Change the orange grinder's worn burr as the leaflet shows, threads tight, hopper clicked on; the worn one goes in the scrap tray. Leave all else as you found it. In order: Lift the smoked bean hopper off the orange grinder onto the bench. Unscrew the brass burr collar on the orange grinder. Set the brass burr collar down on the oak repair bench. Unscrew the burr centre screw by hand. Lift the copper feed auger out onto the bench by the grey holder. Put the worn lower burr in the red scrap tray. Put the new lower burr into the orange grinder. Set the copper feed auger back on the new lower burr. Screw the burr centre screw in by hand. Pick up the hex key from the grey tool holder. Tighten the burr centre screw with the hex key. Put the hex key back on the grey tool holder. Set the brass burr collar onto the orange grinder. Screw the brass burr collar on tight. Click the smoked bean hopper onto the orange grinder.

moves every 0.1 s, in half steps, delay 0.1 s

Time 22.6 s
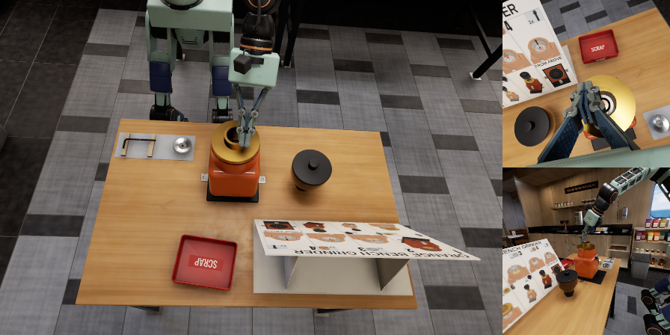C562 R508645353494580441400499509000e452553449

R479512563e487472546
R445512548e473472549
R423512516e468480540
R422512484e469494515
R445512452
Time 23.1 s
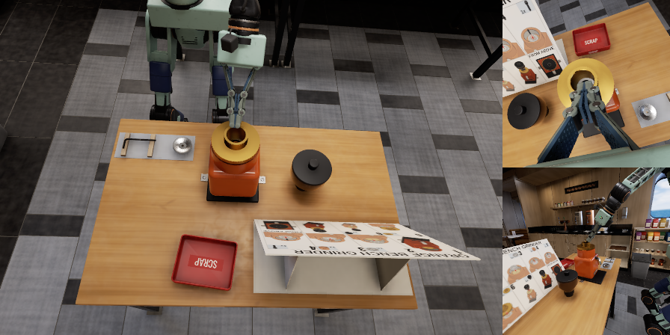C562 R498645363496580440400500508000e449547459

R479512434
R523512435
R555512452
R575512484
R574512516
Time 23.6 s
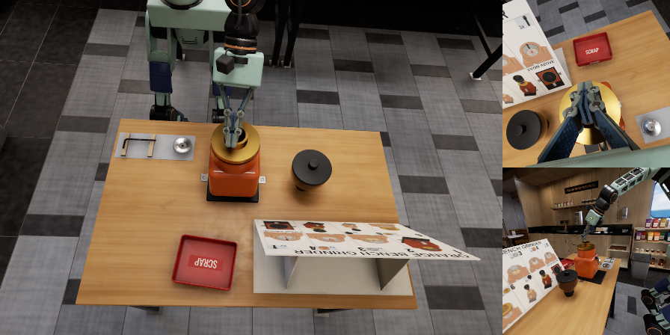C562 R500645350495581441400500508000e447553449

R553512547e521496506
R523512566
R479512563
R445512548
R423512516
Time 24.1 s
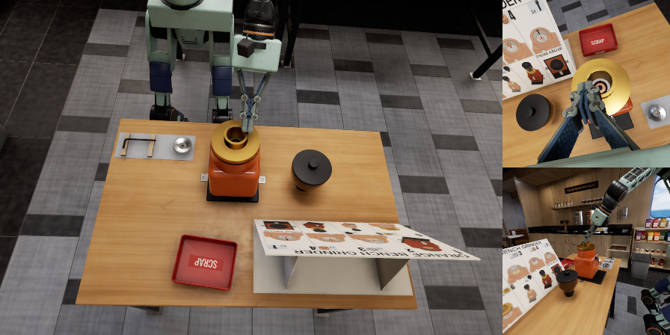C562 R504645362495580440400500508000e450548457

R422512484
R445512452
R477512434e480530446
R521512437
R555512452
